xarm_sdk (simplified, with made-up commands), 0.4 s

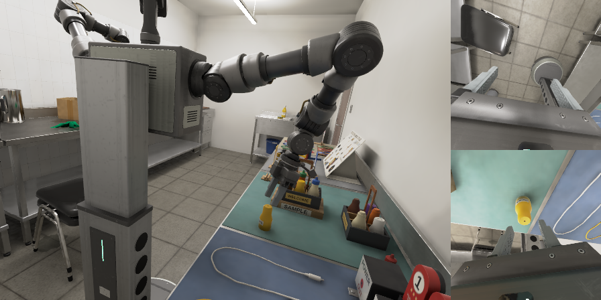R 82 -481 120, -15 26 -95, -87 -49 0, 52. L 416 478 387, 0 0 -100, 0 -100 0, 110. Base. Camera -633 -534 462, 92 30 -27, 34 -93 10
right.set_servo_cartesian([81.8, -481.3, 119.7, 179.7, 17.8, -60.9])
right.set_gripper_position(401)
left.set_servo_cartesian([415.7, 477.9, 386.9, -180.0, 0.0, 0.0])
left.set_gripper_position(850)
base.move(0.0, 0.0, 0.0)

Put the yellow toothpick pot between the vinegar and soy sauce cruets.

right.set_servo_cartesian([78.4, -475.1, 112.1, 179.8, 17.9, -60.9])
left.set_servo_cartesian([416.3, 477.7, 386.7, -180.0, 0.0, 0.0])
base.move(-0.1, 0.0, 0.0)
